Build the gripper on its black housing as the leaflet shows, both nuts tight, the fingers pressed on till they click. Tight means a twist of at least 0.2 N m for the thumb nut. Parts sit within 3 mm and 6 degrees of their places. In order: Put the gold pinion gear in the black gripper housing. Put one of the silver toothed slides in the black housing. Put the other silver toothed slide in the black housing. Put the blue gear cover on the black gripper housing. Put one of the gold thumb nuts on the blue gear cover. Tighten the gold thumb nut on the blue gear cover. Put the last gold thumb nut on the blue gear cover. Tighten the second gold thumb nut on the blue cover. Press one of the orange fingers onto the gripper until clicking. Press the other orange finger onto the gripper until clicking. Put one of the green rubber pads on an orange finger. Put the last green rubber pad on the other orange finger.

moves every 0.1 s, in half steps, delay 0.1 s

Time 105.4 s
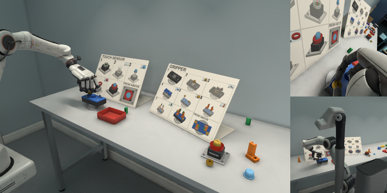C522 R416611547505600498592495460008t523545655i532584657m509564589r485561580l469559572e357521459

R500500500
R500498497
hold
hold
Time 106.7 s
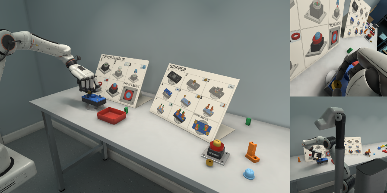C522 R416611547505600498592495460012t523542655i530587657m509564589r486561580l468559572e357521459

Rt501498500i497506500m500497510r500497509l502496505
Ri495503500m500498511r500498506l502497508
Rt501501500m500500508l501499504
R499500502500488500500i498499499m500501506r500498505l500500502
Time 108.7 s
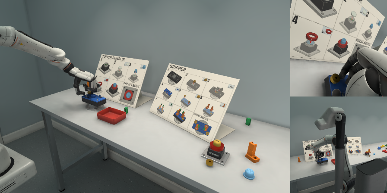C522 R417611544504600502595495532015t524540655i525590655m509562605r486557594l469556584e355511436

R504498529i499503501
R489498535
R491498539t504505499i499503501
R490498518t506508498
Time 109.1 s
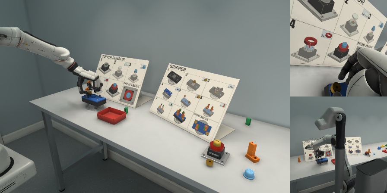C522 R419612550504600501595496532022t520534656i524592656m509562605r486557594l469556584e356513442

R488498480t505509497
R490496468501490498500t503506498
R494496482501478498500t500504499
R499498494500470500500
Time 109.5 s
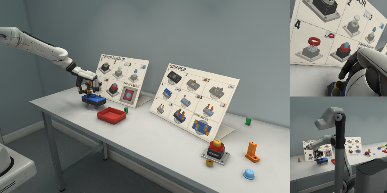C522 R417611548505600502593494537014t527543654i524593656m509562605r486557594l469556584e354511437

R501498498502468501500t498498501
R501496498502468501500t498497501
R503496497502468501500t498497501
R501496498502468501500
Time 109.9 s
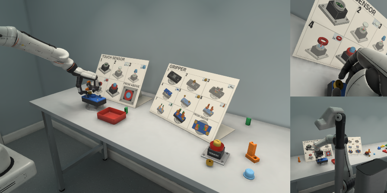C522 R417612548504600503581495558015t525541655i524593656m509562605r486557594l469556584e355510433

R501498498500468500500
R501498498500470500500
R501496498502470501500
R501496498503478500500
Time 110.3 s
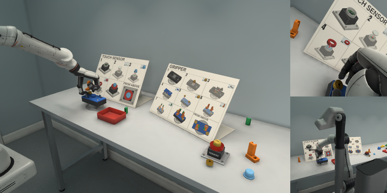C522 R417612548504600503565496576016t524540655i524593656m509562605r486557594l469556584e355510431

hold
hold
Rt500502500i500499500
Rt500506500i500496501
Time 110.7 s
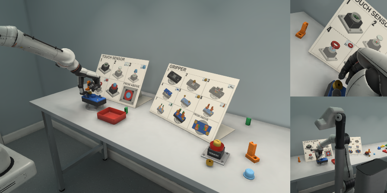C522 R417611548504600504559495580015t524541655i524593656m509562605r486557594l469556584e355509430

hold
Rt500499500i501495500
Ri501494499
Ri501494499
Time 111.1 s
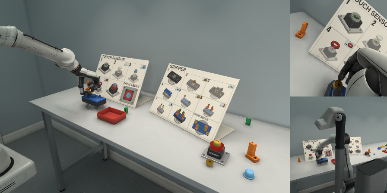C522 R417611548503600504560494580011t524542655i525587657m509562605r486557594l469556584e355509430

Rt500501499i500499499
Rt501510496i501492496m500500498r500500497l501500498
Rt502518493i503485492m500499495r500500496l501501496
Rt503522491i504480489r500500496
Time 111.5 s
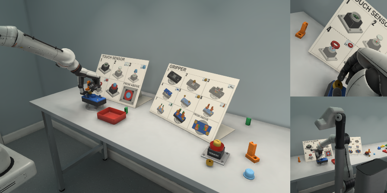C522 R417611548503600504560495580008t524544654i526585656m509562603r486557592l470556582e355510431

Rm500500495r500500496l501501496
Rt502522490i503480489m500500495r500500496l501501497
Rm500500496r500501496l501501497
Rm500500496r500501496l500501497
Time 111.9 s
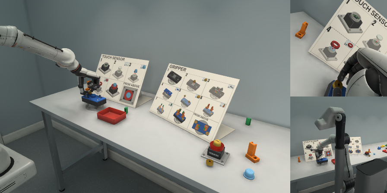C522 R417611548503600504560495580007t524545654i525585656m509561596r486557587l470558577e355509430

Rm500500496r500501496l500501497
Rm500500496r500501496l500501497
Rm500501496r500501496l500501497
hold
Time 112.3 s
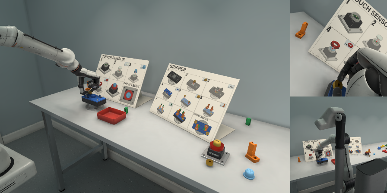C522 R417611548503600504560495580007t524545654i525585656m509562591r486558581l469559573e355509430

R500498500m500502498r499502498
hold
hold
R498500499502512501500
R497500497500526503500
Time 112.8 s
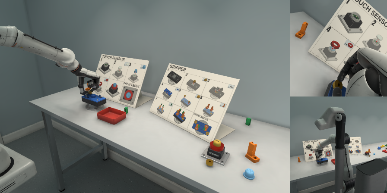C522 R417611548503600504562495578008t524545654i525585656m509563589r486560580l469560572e355509431

R497500497499532502500
R497502497498532499500
R498502496500534500500
R498502496500534500500
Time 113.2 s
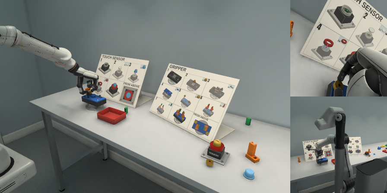C522 R417611549503600504579495561008t520545654i526585656m509563589r486560580l469560572e355510433

R498502496497534500500
R499500494497532500500t509521490r500501499
R499500494498526499500
R498502496500518500500
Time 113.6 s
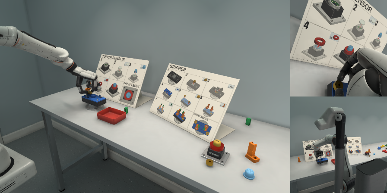C522 R417611548504600503590495543008t518545654i526585656m509563589r486561579l469560572e354511436

R498502496500514500500
R498502496499512502500
R500498497500498500500t511522490i503480490
hold
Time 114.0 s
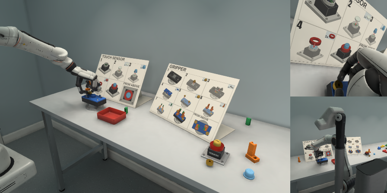C522 R417611548504600503592495539008t519545654i525584656m509563589r486561579l469560572e354511437

hold
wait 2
R498498499500500500500
hold
hold
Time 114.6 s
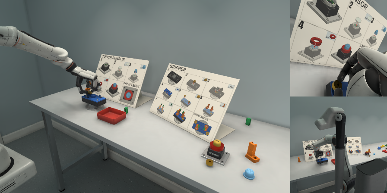C522 R417611548505600503591495540008t521545655i525584656m509563589r486561579l469560572e354511436

Rt509523488
Rt508520490i503484492
Rt503508496i501493497
Rt500499500i500500501
Ri500501500
R498500499t501498500i500502500
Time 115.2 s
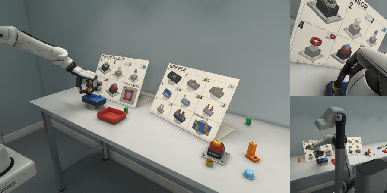C522 R417611548505600503591495540010t520543655i525585656m509563589r486561579l469560572e354511436

Rt501498500i500502499
Rt500495500i499505500m500500501r500500501l500500501
Rt502495500i499508500m500499507r501496504l499500504
Rt502498500m500499508r501497509l500497507
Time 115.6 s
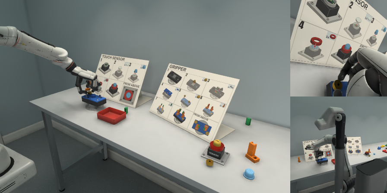C522 R417611548504600503591495540017t521539655i525591656m509563592r486559581l468560574e354511436

Rt503501500i500502501m500500509r500499506l502495506
R501498498500498500500m500500508r499500504l502498506
R500498500500478500500m500499507r499500503l501499504
R497500503500452500500
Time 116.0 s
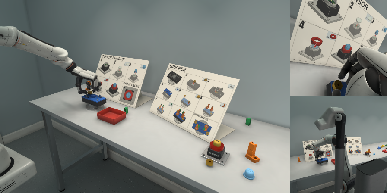C522 R417611548504600503589495546017t524540655i525593657m509562603r486557589l470556582e354511435

R499500502500446500500r500500503l500500502
R500498500501452498500r500500503l500500502
R501496498503458500500m500500501r500500503
R501496498503468500500r500500502
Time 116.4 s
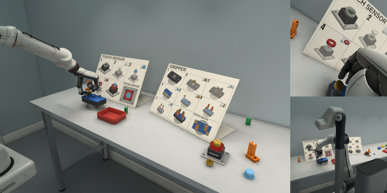C522 R416612549504600503566495575016t524540655i525593657m509561605r486557593l469555585e355510431

R503496500503482500500
hold
hold
hold
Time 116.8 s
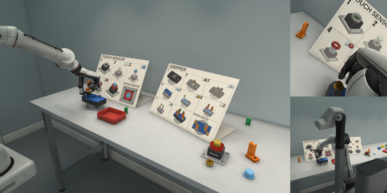C522 R416612549503600504560495580016t524540655i525593657m509561605r486557593l469555585e355510431

hold
R500498497
R501498496
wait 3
Rt500504500i500495500
Rt500505500
